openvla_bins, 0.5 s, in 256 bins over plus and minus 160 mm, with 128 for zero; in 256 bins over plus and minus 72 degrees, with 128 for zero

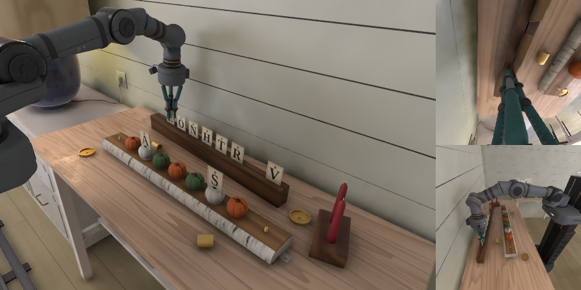R -186 -121 1169, -10 84 54, 22 55 -81, 8. Base. Camera 570, 3 -87 -49

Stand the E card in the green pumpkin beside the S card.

138 112 89 128 127 128 14 128 128 128
